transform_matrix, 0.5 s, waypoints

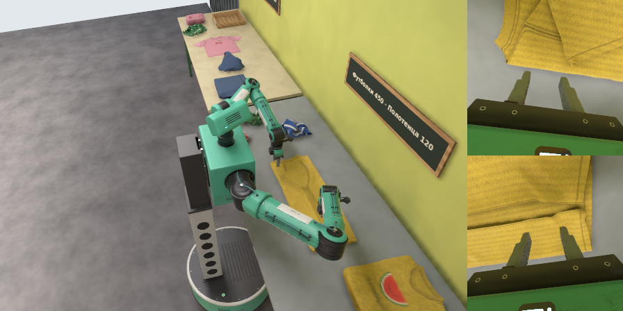R 478 -263 898, 4 1 -100, 0 -100 -1, 47. L 382 212 893, 1 0 -100, 0 -100 0, 47. Base. Camera -120 -1167 2297, 13 73 -68, 97 -23 -6
right matrix: 0.999 -0.002 0.041 0.478 -0.002 -1.000 0.005 -0.263 0.041 -0.005 -0.999 0.898; gripper: 0.047
left matrix: 1.000 -0.003 0.006 0.382 -0.003 -1.000 -0.001 0.212 0.006 0.000 -1.000 0.893; gripper: 0.047
base: 0.000 0.000 0.000

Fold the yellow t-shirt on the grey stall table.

right matrix: 0.999 -0.003 0.051 0.478 -0.003 -1.000 0.001 -0.261 0.051 -0.001 -0.999 0.899
left matrix: 1.000 -0.002 0.015 0.382 -0.002 -1.000 -0.005 0.214 0.015 0.005 -1.000 0.893
base: -0.018 0.053 -0.001
